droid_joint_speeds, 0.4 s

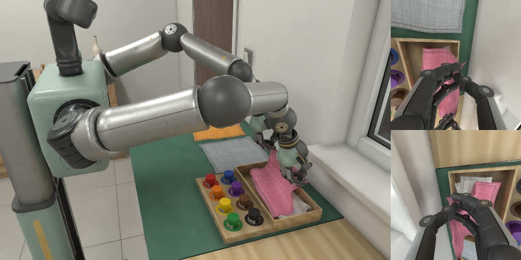R joints 116 32 -125 89 -57 3 -33, 686 -228 142, 37 0 -93, -93 0 -37, 0, tips 0 -2 143, 23 1 144, 0 14 149, -23 -1 143. L joints 116 -5 -123 70 -59 14 -12, 683 -40 164, 38 1 -92, 92 -1 38, 0, tips 0 4 142, 23 0 143, 0 -13 148, -23 -1 144. Torso joints 677. Base. Camera 175 -890 721, 23 86 -46, 96 -27 -2

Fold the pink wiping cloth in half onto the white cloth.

[-0.11, 0.03, 0.01, 0.03, 0.09, -0.17, 0.00, 1.00, 0.000, 0.000, 0.000, 0.000, 0.000, 0.000, 0.000, 0.000, 0.000, 0.000, 0.000, 0.000, -0.07, 0.00, -0.06, 0.08, 0.11, -0.16, 0.08, 1.00, 0.000, 0.000, 0.000, 0.000, 0.000, 0.000, 0.000, 0.000, 0.000, 0.000, 0.000, 0.000, 0.000, 0.000, 0.000, 0.000]
